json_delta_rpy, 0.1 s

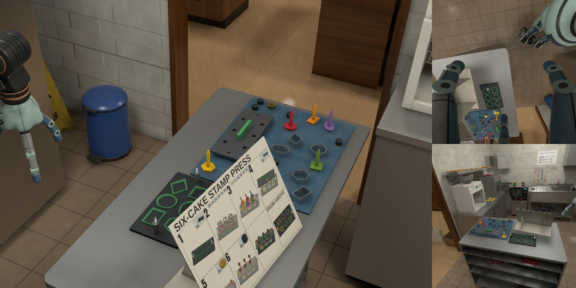R 324 -271 403, 0 0 -100, 0 100 0, 142, tips 0 -82 147, 71 41 147, -71 41 147. Base. Camera 270 -1351 1211, 34 72 -61, 91 -41 2

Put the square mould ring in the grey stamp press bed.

{"base": {"forward": 13.2, "left": 15.4, "turn_left": -1.1}}
